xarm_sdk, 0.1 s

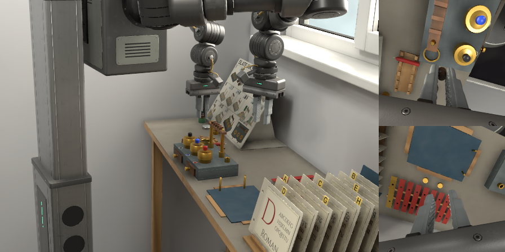R 400 -240 252, 0 0 -100, -37 93 0, 22. L 431 153 157, 0 0 -100, -99 13 0, 12. Base. Camera -502 -1456 701, 46 84 -30, 88 -47 3
right.set_servo_cartesian([399.7, -239.6, 252.2, -179.9, 0.0, -158.1])
right.set_gripper_position(170)
left.set_servo_cartesian([431.0, 152.9, 157.0, 180.0, -0.2, -97.4])
left.set_gripper_position(96)
base.move(0.0, 0.0, 0.0)

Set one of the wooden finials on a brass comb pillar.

right.set_servo_cartesian([399.7, -239.3, 252.3, -179.9, 0.1, -158.1])
left.set_servo_cartesian([442.4, 122.9, 173.9, 180.1, -0.1, -97.8])
left.set_gripper_position(55)
